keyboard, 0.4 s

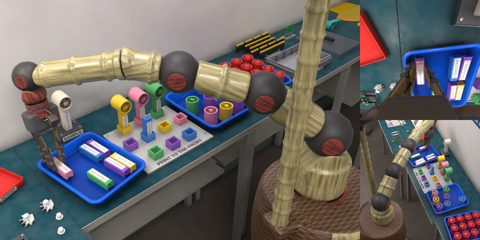R -386 815 945, 12 99 -12, 68 0 73, 24. Base. Camera 1660, -1 58 82, 100 1 0

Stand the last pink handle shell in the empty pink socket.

> d14 r87 w8 i7 j6 x5
